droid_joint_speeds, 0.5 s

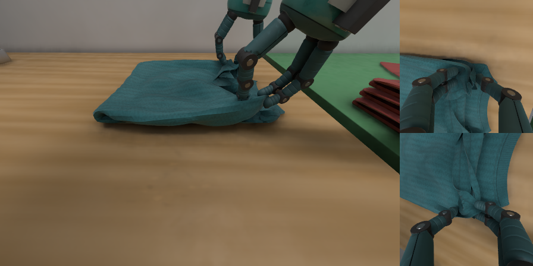R joints 63 55 -39 132 70 -89 156, 396 -91 57, 14 33 -93, 24 -92 -29, 30, tips 0 -24 145, 12 22 146, -12 23 147. L joints 113 4 -77 33 -99 88 -36, 596 -86 55, 12 14 -98, 2 -99 -14, 30, tips 0 24 146, 12 -23 146, -12 -24 147. Torso joints 421. Base. Head 0 42. Camera 185 0 160, 74 0 -67, 0 -100 0

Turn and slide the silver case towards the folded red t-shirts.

[0.02, 0.00, 0.02, 0.01, 0.03, -0.02, 0.01, 0.76, 0.000, 0.000, 0.000, 0.000, 0.000, 0.000, 0.000, 0.000, 0.000, 0.02, 0.01, 0.01, 0.01, 0.01, 0.02, 0.00, 0.76, 0.000, 0.000, 0.000, 0.000, 0.000, 0.000, 0.000, 0.000, 0.000, 0.000, 0.000, 0.000, 0.000, 0.00, 0.00]
